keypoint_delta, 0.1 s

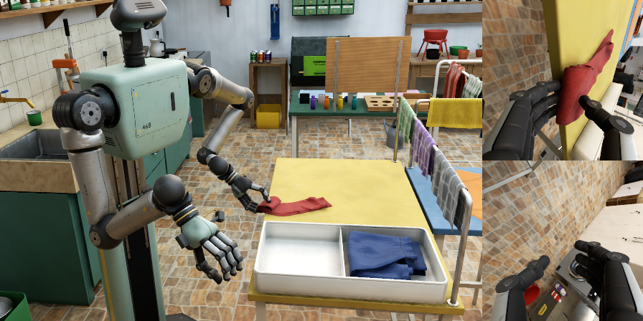R -64 646 902, 54 75 -39, 60 -66 -44, 40, tips 0 -30 145, 23 28 147, 0 28 147, -23 28 147. L 52 858 1641, 72 64 -26, 60 -76 -23, 30, tips 0 35 144, 23 -13 147, 0 -12 147, -23 -11 147. Base. Camera 869, -1 37 93, 100 4 0

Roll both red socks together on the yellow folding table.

R500500500502497498497503502t500500500i500500500m500500500r500500500 L501497499496504502501497500t500500500i500505500m500505500r500505500 B500500500
